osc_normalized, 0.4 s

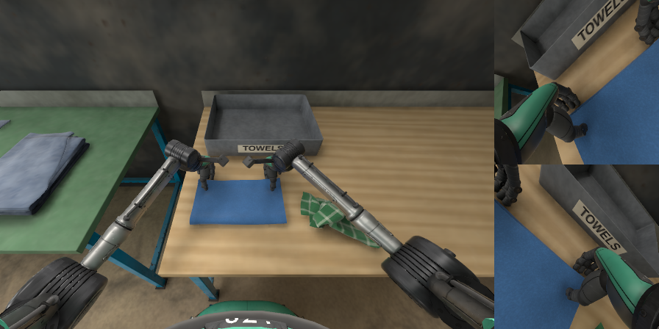R 515 -82 19, -16 -3 -99, 98 14 -17, 41, tips 15 19 124, 21 74 125, 4 75 125, -12 76 121, -27 77 109. L 517 140 19, -16 1 -99, -98 13 16, 41, tips 15 -18 124, 21 -74 125, 4 -75 125, -13 -75 121, -28 -78 109. Base. Head 0 45. Camera 105 0 569, 67 0 -74, 0 -100 0

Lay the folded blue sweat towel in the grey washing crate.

[-0.004, -0.005, -0.001, 0.004, 0.047, 0.014, 0.34, 0.002, 0.034, -0.002, -0.001, -0.034, -0.002, 0.000, -0.026, 0.000, 0.000, -0.026, 0.000, 0.000, -0.042, 0.000, -0.013, 0.001, 0.003, 0.026, 0.047, 0.001, 0.36, -0.002, -0.032, 0.006, 0.000, 0.036, -0.002, 0.000, 0.029, 0.001, 0.000, 0.030, 0.000, 0.000, 0.032, 0.000, 0.000, 0.000, 0.000, 0.000, 0.000]
